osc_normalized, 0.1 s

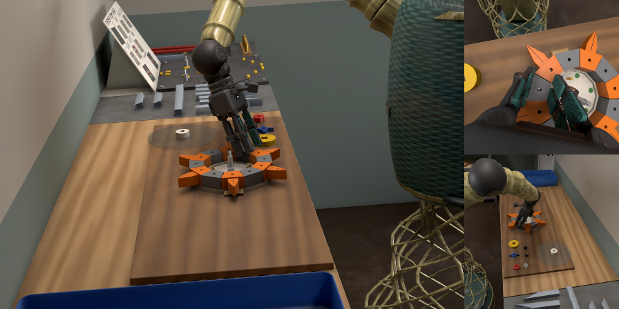R 551 48 74, -35 16 -92, 40 92 0, 36. Camera 440 1735 704, 8 -93 -36, -100 -6 -6

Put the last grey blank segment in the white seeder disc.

[0.000, 0.000, 0.000, 0.000, 0.000, 0.000, 0.13]
